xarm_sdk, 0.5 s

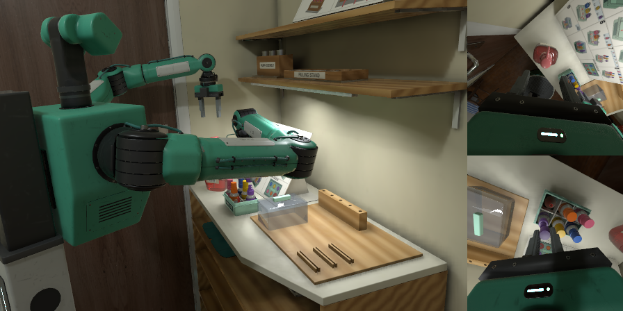R 616 -30 932, 0 -1 -100, -10 100 -1, 21. L 699 253 1128, 1 -1 -100, 33 -94 1, 64. Base. Camera -316 -936 1347, 67 70 -25, 71 -70 -6
right.set_servo_cartesian([615.6, -29.5, 932.0, -179.5, -0.3, -174.4])
right.set_gripper_position(161)
left.set_servo_cartesian([698.7, 252.9, 1128.4, 179.5, -0.2, 19.4])
left.set_gripper_position(494)
base.move(0.0, 0.0, 0.0)

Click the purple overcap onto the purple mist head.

right.set_servo_cartesian([615.5, -31.1, 932.1, -179.5, -0.3, -174.4])
right.set_gripper_position(0)
left.set_servo_cartesian([698.7, 252.8, 1128.4, 179.6, -0.2, 19.4])
base.move(0.1, 0.0, 0.0)
